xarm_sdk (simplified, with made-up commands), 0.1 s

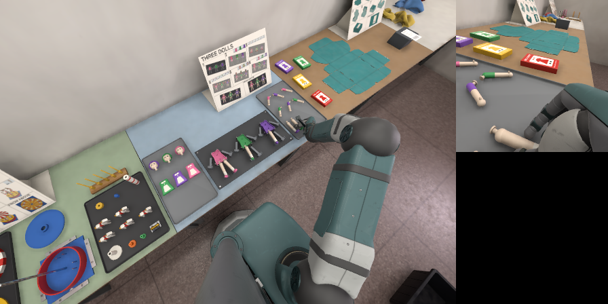R 605 403 819, 1 53 -85, 100 -4 -1, 8, tips 15 30 124, 15 63 126, 6 43 74. Base. Head 53 66. Camera -25 221 1601, 24 33 -91, 80 -60 0
arm.set_servo_cartesian([604.7, 403.3, 818.9, -179.0, -32.3, 87.2])
arm.set_gripper_position(74)
arm.move_thumb(15.4, 29.6, 124.3)
arm.move_index(15.2, 62.9, 125.7)
arm.move_middle(5.9, 43.0, 74.2)
base.move(0.0, 0.0, 0.0)
head.move(53.3, 65.9)

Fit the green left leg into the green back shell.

arm.set_servo_cartesian([604.5, 403.4, 817.9, -178.9, -32.2, 87.2])
arm.set_gripper_position(14)
arm.move_thumb(15.4, 33.6, 124.3)
arm.move_index(16.1, 57.0, 125.7)
arm.move_middle(6.3, 43.1, 74.1)
base.move(0.1, 0.0, 0.0)
head.move(53.2, 65.9)
